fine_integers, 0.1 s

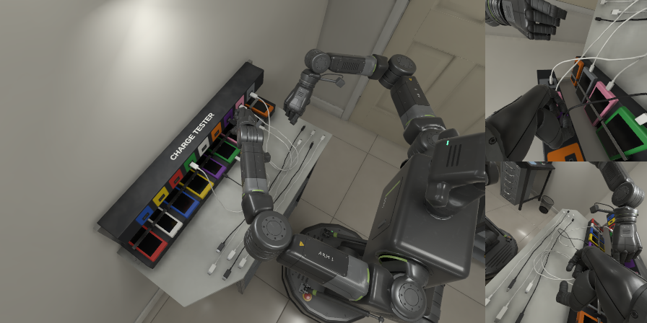R 444 -262 161, 0 1 -100, 12 99 1, 11, tips 18 28 107, 18 65 108, 6 43 74, -10 40 66, -21 40 59. L 631 -120 180, 70 -7 -71, 11 99 1, 2, tips 17 -34 106, 18 -58 108, 7 -44 74, -10 -40 66, -21 -39 60. Base. Camera 318 418 1049, 23 -42 -88, -89 -46 -1
44437,-26150,16117,1854,31344,95,1128,1790,2803,10687,1752,6514,10799,638,4348,7416,-962,3997,6587,-2099,3953,5899,63107,-11976,17960,1379,23562,-464,153,1747,-3426,10636,1833,-5767,10808,659,-4391,7434,-973,-4014,6573,-2102,-3929,5973,0,0,0

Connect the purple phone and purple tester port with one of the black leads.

44421,-26160,16122,1856,31344,94,1146,1797,2821,10686,1766,6570,10783,635,4415,7352,-967,3989,6584,-2141,3964,5868,63179,-11987,17927,1378,23562,-462,8,1747,-3611,10635,1825,-5659,10797,656,-4398,7451,-977,-4011,6569,-2075,-3933,5988,10,1,0
